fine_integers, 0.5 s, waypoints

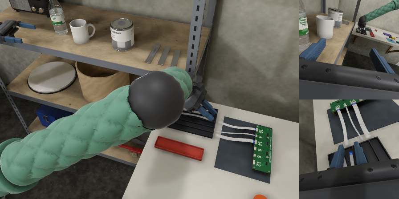R 599 -816 40, -17 -80 -57, -98 21 0, 25. L 728 66 187, 10 -99 -7, -100 -10 1, 110. Camera -125 -773 831, 67 20 -72, 28 -96 -1
59929,-81644,4034,14345,-17765,7479,2504,72789,6585,18651,13394,-12059,12363,11000

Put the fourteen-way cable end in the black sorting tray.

54678,-90656,7185,15195,-16809,8324,2504,72735,6591,18705,13382,-12058,12384,11000
